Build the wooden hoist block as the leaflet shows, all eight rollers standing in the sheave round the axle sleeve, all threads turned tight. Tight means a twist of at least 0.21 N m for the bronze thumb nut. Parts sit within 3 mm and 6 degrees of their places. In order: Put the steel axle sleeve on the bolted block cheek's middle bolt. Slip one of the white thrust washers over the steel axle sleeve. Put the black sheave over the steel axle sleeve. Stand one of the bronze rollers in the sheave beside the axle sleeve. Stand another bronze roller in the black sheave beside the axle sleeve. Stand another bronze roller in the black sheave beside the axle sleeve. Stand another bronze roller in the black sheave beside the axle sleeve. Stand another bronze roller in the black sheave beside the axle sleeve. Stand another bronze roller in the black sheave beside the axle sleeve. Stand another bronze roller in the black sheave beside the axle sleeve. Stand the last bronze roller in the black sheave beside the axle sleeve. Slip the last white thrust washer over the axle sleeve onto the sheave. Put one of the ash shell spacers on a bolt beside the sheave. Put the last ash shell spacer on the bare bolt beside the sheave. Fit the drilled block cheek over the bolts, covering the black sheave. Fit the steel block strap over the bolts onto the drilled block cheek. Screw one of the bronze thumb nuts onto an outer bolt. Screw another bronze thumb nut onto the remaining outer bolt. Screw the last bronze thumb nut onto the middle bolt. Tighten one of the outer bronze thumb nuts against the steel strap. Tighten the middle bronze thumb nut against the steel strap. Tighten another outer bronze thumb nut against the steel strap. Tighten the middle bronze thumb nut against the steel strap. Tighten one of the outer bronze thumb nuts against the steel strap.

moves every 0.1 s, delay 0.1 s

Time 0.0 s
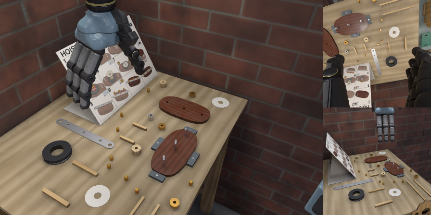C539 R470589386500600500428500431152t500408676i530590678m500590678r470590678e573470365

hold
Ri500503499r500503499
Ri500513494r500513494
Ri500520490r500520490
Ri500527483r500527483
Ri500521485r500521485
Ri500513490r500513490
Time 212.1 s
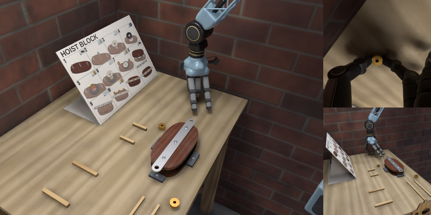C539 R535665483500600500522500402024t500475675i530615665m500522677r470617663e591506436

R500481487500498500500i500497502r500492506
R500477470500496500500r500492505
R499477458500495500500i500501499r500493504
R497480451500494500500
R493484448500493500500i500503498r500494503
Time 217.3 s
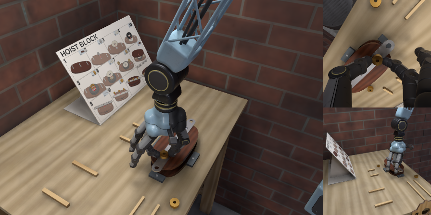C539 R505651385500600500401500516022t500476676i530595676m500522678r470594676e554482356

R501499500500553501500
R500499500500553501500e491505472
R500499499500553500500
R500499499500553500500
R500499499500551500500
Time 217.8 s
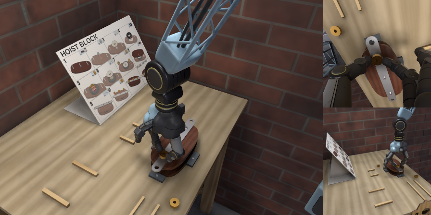C539 R505651385500600500454500589022t500476676i530595676m500522678r470594676e550484342

R500499499500550500500
R500499499500549500500
R500499500500549501500e492510473
R500499500501549501500
R499499499501548500500
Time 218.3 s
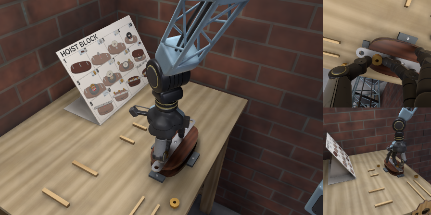C539 R505651385500600500546500589022t500476676i530595676m500522678r470594676e545490328

R499499500500547500500
R499499500500546501500
R500499500500546501500
R500499500500545500500e492516476
R500499500500544500500
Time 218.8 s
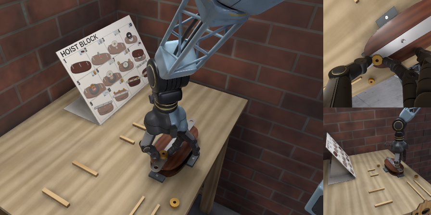C539 R504651385500600500598500520022t500476676i530595676m500522678r470594676e541497315

R500499500500543500500
R500499500500543501500e494516480
R500499501500543501500
R500499500500543500500
R500499501500542500500e495517483
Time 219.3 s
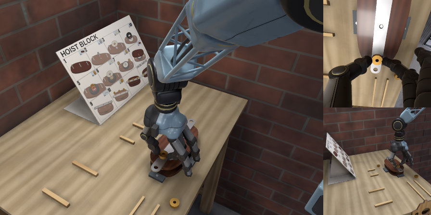C539 R504651385500600500581500441022t500476676i530595676m500522678r470594676e538505305

R500499501500541500500
R500499500500529500500
R500500501500512500500
hold
hold
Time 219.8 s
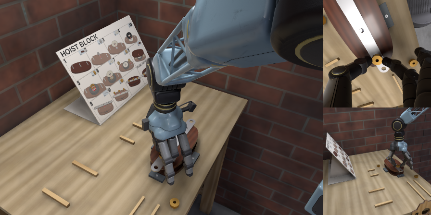C539 R504651385500600501549501413022t500476676i530595676m500522678r470594676e537510300

R500501500499491500500t500504499m500493498e499500503
R500503500499480500500t500501500m500498500
R500503500500470500500t500499500m500501500
R501502499500462500500
R501500499500458500500t500499500m500500499e505485515
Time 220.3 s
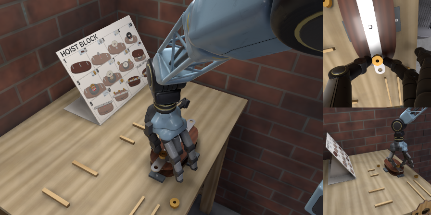C539 R504652385500600500581500441026t500475676i530595676m500524678r470594676e538506305

R501499500500456500500t500499500m500501500
R501500499501456500500t500497500m500503500
R501500500501457500500
R501499500500457499500m500501500e506487518
R501499500500456499500i500514492r500514493
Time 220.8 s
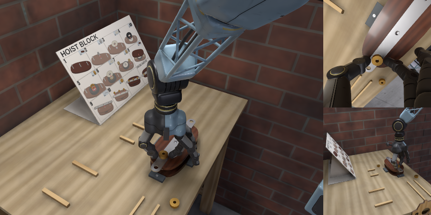C539 R504652384500600500598500521031t500472676i530595676m500526678r470594676e541498315

R500499500500455500500i500520489r500517491
R501499501500455500500i500520488m500501500r500520488e506487522
R501500501500454500500i500515489r500517488
R501500500500453500500i500510492r500512490
R501499501500452499500r500507494
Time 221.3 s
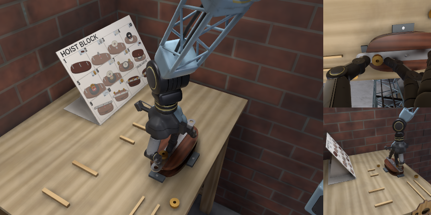C539 R505652384500600500545500589032t500472676i530621660m500527678r470620660e545490328

R501499501500451499500i500503497r500504497e508490523
R501500500500450500500i500501499
R501500501500450500500i500502498
R501499501500449500500
R500499500500448500500e508493524
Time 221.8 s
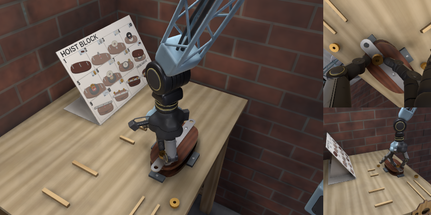C539 R505652385500600500452500588032t500472676i530623659m500527678r470625657e549485342

R500500501500448499500
R500500501500447499500
R500499501500446500500
R500499501500446500500
R500500500500446499500
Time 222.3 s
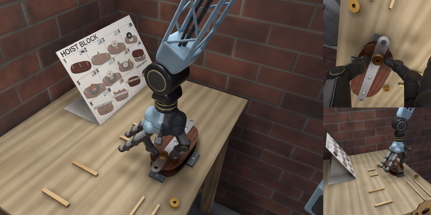C539 R505652385500600500400500503032t500472676i530623659m500527678r470624657e554482356

R499500500500446499500
R500500500499446500500e508498524
R500499500499446500500
R500500500500446500500
R500500500500446500500
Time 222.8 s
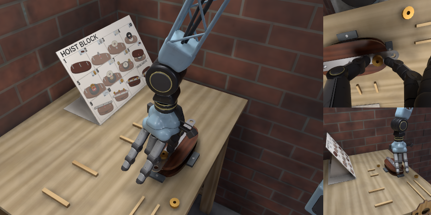C539 R504652385500600500448500415032t500472676i530623659m500527678r470624657e558481369

R500500500500446500500
R500500500500446500500
R500500499500446500500
R500500499500446500500e509504523
R500500499500446500500
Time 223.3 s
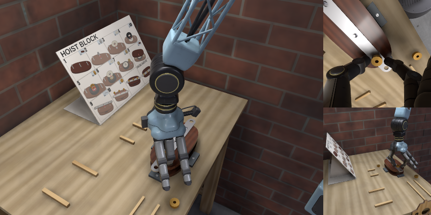C539 R504651385500600501548501412032t500472676i530623659m500527678r470624657e563482383

R501500499500446499500
R501500500500447500500
R501500500499448500500e509507526
R500500499499455500500
R500501499500475500500
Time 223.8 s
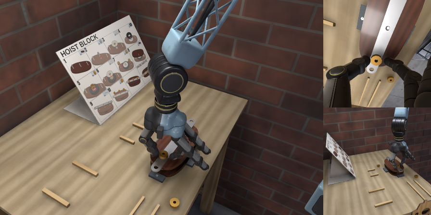C539 R504651385500600500600500492032t500472676i530623659m500527678r470624657e568486397

R500500500500493500500
hold
hold
R500501501t500503500i500502498m500498500e501502503
R499500501500502500500t500506500m500495500e502503506
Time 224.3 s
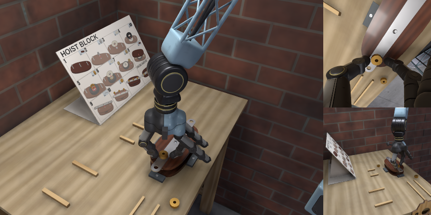C539 R504652385500600500600500498030t500473676i530623659m500526678r470624657e568487398

R499500501500503500500e502503507
R500500500500505500500t500506500m500495500e501502505
R500500500500512500500t500502499i500502498m500498499
R500500500500520500500t500504498i500501499m500494498r500498501
R501500500500534500500t500507497i500497503m500489496r500494505
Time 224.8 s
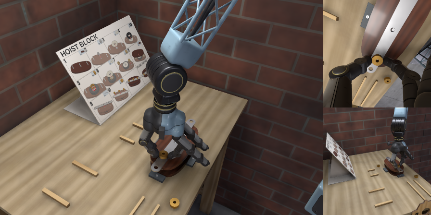C539 R504651385500600500598500479024t500476676i530622660m500523678r470623658e568487398

R501500500500546500500t500508497i500493506m500488496r500493506
R501500500500552500500i500491507r500492506
R501500501500554500500i500492506m500490497r500492506
R501500501500555500500i500494504r500492506
R502500501500555500500i500495503r500492505
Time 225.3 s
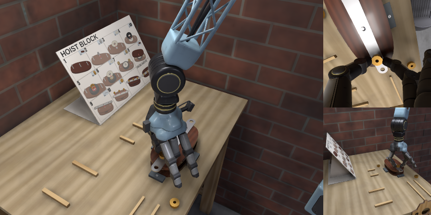C539 R504652385500600500538500407023t500476676i530611668m500522678r470612667e563483386

R501499501500554500500i500495503r500492505e490495470
R502499501500554500500i500494504r500493504
R501500501500555500500i500494504r500493504
R501500500500554500500
R501499500500554499500i500499500r500495502
